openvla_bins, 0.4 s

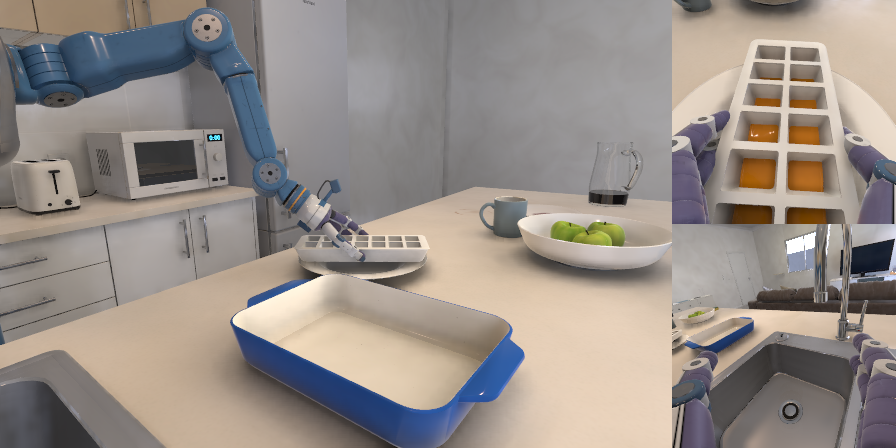R -532 50 185, 99 13 -7, -11 34 -93, 126, tips 0 -75 146, 12 74 147, -12 74 147. L 49 46 855, 80 60 9, -8 25 -96, 91, tips 0 55 145, 12 -56 147, -12 -50 146. Camera 1196, -3 -97 -24

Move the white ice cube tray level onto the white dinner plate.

128 128 128 128 128 128 255 128 128 128 128 128 128 128 128 128 128 127 128 128 128 128 165 128 151 128 128 105 129 128 109 130
